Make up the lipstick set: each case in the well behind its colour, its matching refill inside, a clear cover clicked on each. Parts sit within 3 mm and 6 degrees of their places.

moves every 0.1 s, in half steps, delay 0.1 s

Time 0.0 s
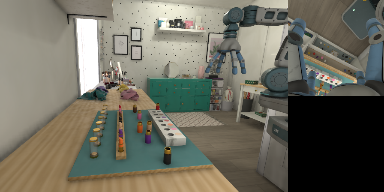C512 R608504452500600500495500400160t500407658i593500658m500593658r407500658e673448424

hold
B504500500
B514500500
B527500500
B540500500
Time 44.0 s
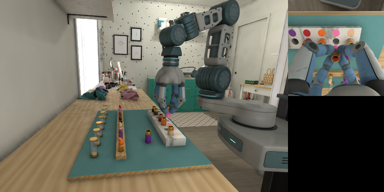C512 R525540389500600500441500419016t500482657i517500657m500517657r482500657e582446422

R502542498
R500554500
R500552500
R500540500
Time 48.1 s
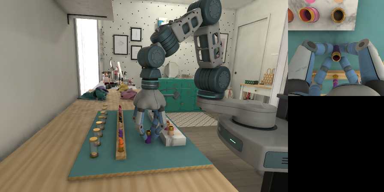C512 R506559376500600500442500419027t500478658i524500657m500524658r476500657e556450405

Rt500506499i495500500m500495500r504500500
Rt500506499i495500500m500495500r504500500
Rt500501499i495500500m500500499r504500500
R500494500i499500500r504500500
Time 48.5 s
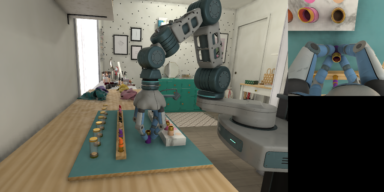C512 R506559375500600500442500419019t500483658i519500658m500521659r480500657e556450405

R500482500t500504498i496500498m500493497r503500498
R501464506t500508497i490500495m500486495r508500496
R505448517t500511495i484500491m500482492r514500492
R511438539t500511495
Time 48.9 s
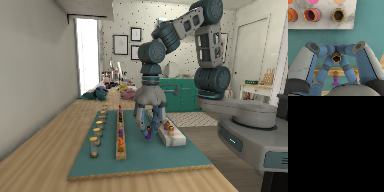C512 R507552377499600500442499419017t500484657i517500657m500520658r481500657e560449408

R519436564m500483492
R523444587i486500493
R527458598
R528472603
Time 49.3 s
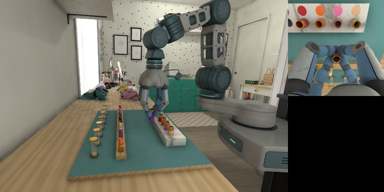C512 R511540393499600499441499419016t500484657i517500657m500520658r482500657e573447418

R530482605
R529490601
R527500596
R522506579
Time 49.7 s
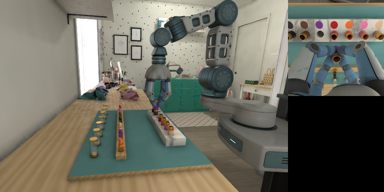C512 R516538412499600499442499419016t500484657i517500657m500520658r482500657e581446424

R516510560
R510510536
hold
hold
